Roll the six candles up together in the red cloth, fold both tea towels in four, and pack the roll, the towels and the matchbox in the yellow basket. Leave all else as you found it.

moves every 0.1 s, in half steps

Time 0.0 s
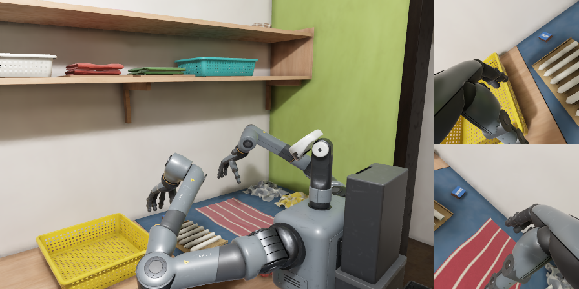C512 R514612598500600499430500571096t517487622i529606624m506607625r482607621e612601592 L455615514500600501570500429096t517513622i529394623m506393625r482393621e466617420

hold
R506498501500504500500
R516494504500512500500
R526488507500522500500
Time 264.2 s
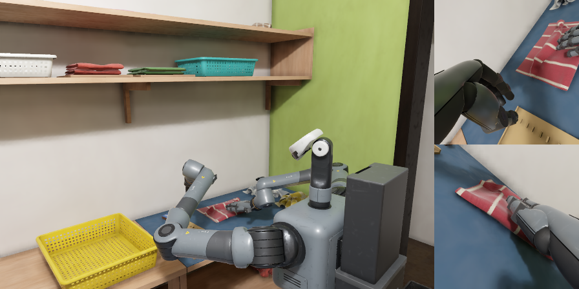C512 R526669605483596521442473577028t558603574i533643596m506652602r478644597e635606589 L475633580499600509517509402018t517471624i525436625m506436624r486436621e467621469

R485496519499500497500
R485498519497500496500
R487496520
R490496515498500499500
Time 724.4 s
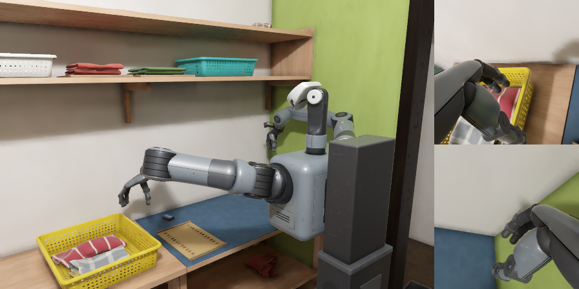C512 R577598692500600500484500599045t517516624i526578624m506578625r485578621e643550603 L416623559500600500600500491078t517501624i528406625m506406625r483406621e462559467

L530514574500526500500
L529514571502524501500
L530518567500522500500
L529518564500522500500
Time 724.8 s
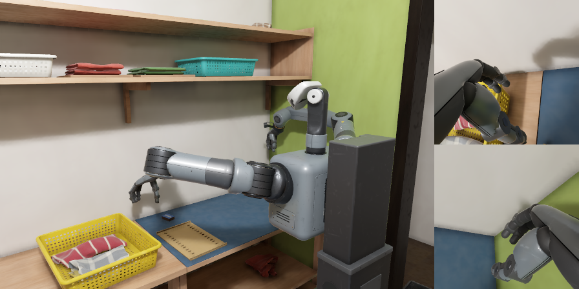C512 R577598692500600500484500599045t517516624i526578624m506578625r485578621e643550603 L423627575500600499596500473078t517501624i528406625m506406625r483406621e461561477

L528518561503522499500
L526520556503520499500
L526520553500518500500e503508540
L525522550500518500500e505506541
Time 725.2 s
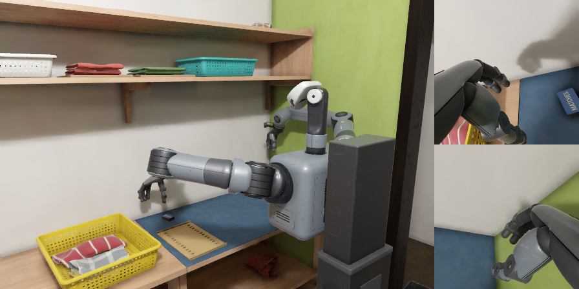C512 R577598692500600500484500599045t517516624i526578624m506578625r485578621e643550603 L429631587501600500591499459078t517501624i528406625m506406625r483406621e461564486

L523524549502516501500
L522526544502514501500
L519526540500514500500
L517526535500512500500
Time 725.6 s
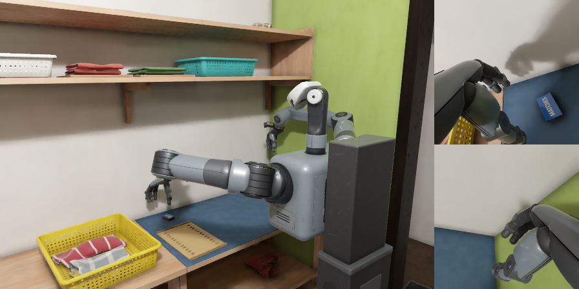C512 R577598692500600500484500599045t517516624i526578624m506578625r485578621e643550603 L433636596500600500587500450078t517501624i528406625m506406625r483406621e462567494

L517526532502510501500
L516526529502508501500
L513528526500508500500
L512528520500506500500
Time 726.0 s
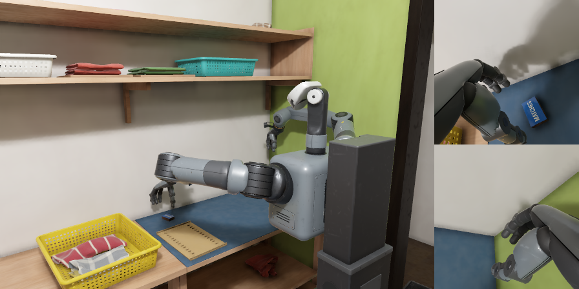C512 R577598692500600500484500599045t517516624i526578624m506578625r485578621e643550603 L436642602500600500583500444078t517501624i528406625m506406625r483406621e463571500

L509526516500506500500
L508526514
L508524511500502500500
L507522508502504501500
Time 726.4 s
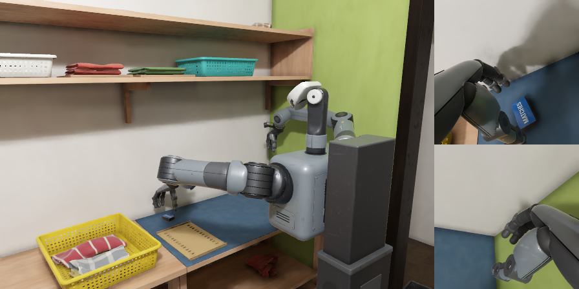C512 R577598692500600500484500599045t517516624i526578624m506578625r485578621e643550603 L438648606500600499581499442078t517501624i528406625m506406625r483406621e464574503

L503518506
L503516504500502500500
L503510504501502498500
L501506503501502498500
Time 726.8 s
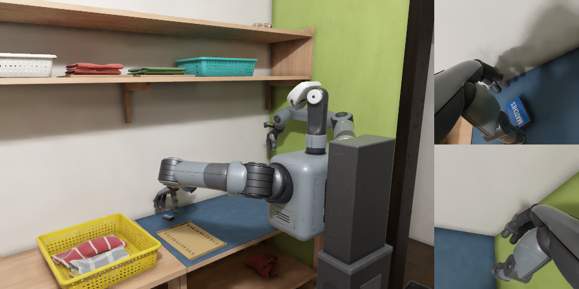C512 R577598692500600500484500599045t517516624i526578624m506578625r485578621e643550603 L439652607500600500580500440078t517501624i528406625m506406625r483406621e465576504

L500502500500502500500e500494504
hold
hold
hold
hold
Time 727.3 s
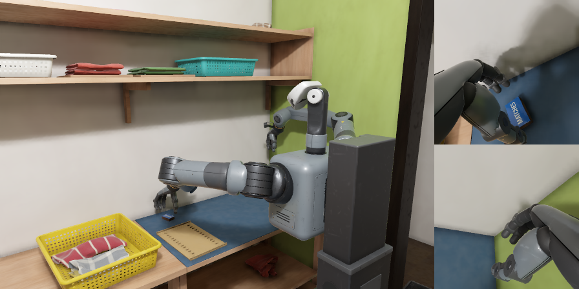C512 R577598692500600500484500599045t517516624i526578624m506578625r485578621e643550603 L439652607500600500579500439078t517501624i528406625m506406625r483406621e465576505

L501504498
L499506497
L499510497
L500514496500502500500
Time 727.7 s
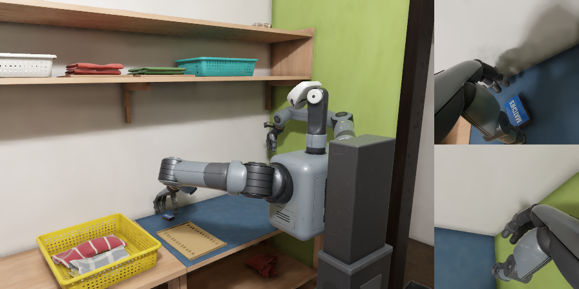C512 R577598692500600500484500599045t517516624i526578624m506578625r485578621e643550603 L439654606500600500579500439078t517501624i528406625m506406625r483406621e465576504

L500516496
L499516497
L501516498
L501516498
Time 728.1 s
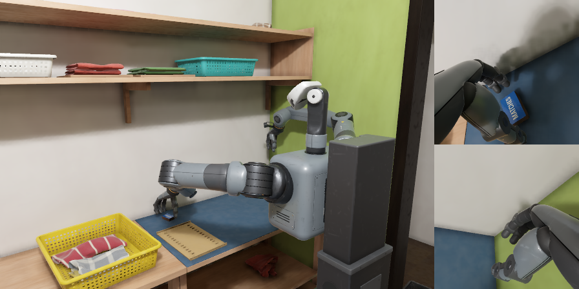C512 R577598692500600500484500599045t517516624i526578624m506578625r485578621e643550603 L439658606500600500579500438078t517501624i528406625m506406625r483406621e465578504

L501516498
L500514500
L500512500
L500508500
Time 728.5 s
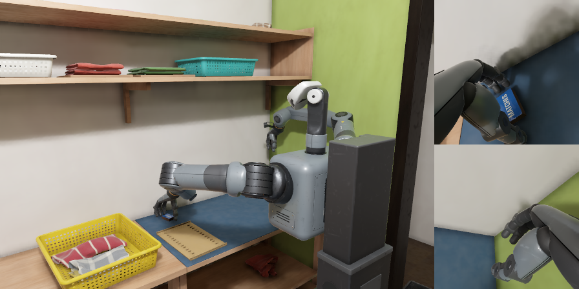C512 R577598692500600500484500599045t517516624i526578624m506578625r485578621e643550603 L439661606500600500579500439078t517501624i528406625m506406625r483406621e465580505

L500504500
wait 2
Lt500498500i500502500m500502500r500503500
Lt500496500i500504500m500505500r500505500
Lt500496500r500505500
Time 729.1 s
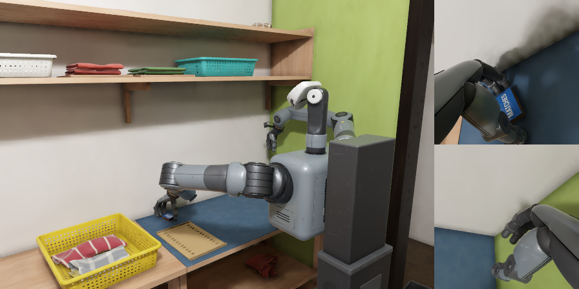C512 R577598692500600500484500599045t517516624i526578624m506578625r485578621e643550603 L439661606500600500579500438076t517500624i528408625m506407625r483408621e465580505

Lt500496500i500504500m500505500r500505500
Lt500496500i500504500m500505500r500505500
Lt500496500i500504500m500505500r500505500
Lt500496500i500504500m500505500r500505500
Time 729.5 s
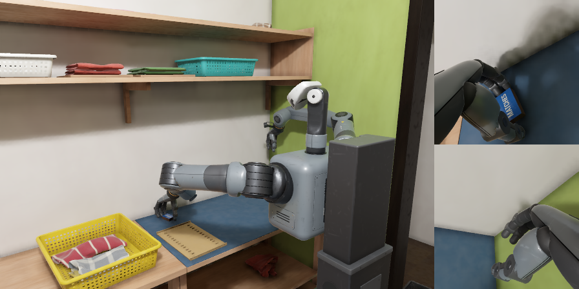C512 R577598692500600500484500599045t517516624i526578624m506578625r485578621e643550603 L439661606500600500579500438064t517494624i527413625m506414625r484415621e465580505

Lt500496500i500504500m500505500r500505500
Lt500496500i500504500m500505500r500505500
Lt500496500i500505500m500505500r500505500
Lt500496500i500505500m500505500r500505500
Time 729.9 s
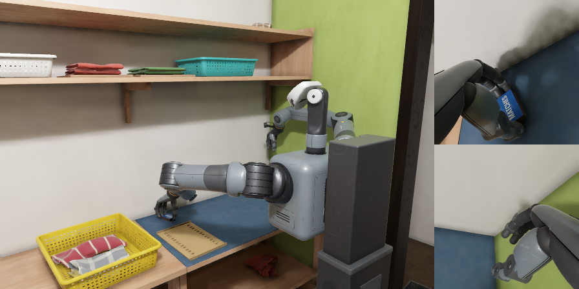C512 R577598692500600500484500599045t517516624i526578624m506578625r485578621e643550603 L439661606500600500579500439053t517489624i527418625m506420625r485421621e465580505

Lt500496500i500505500m500506500r500505500
Lt500501500i500505500m500501500r500505500
Lt500498500i500501500
Lt500493499i500502499m500501499
